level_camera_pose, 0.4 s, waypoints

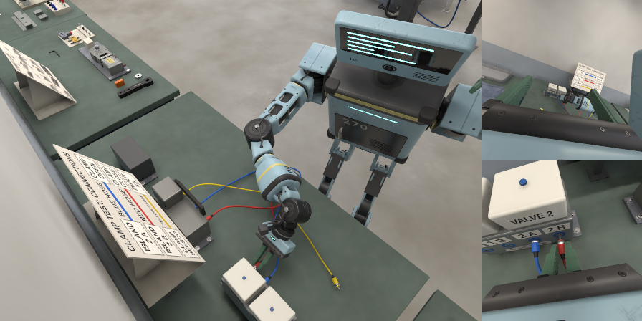R 15 966 404, -53 73 -44, -65 -2 76, 13. L 570 502 576, -80 7 -59, -59 -17 79, 110. Base. Camera 1025, -3 76 65, 100 4 0
R504741351447573456435498576013 L642625394420507441441483579110 B500500500

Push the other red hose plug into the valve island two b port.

R502741349447572455434499576000
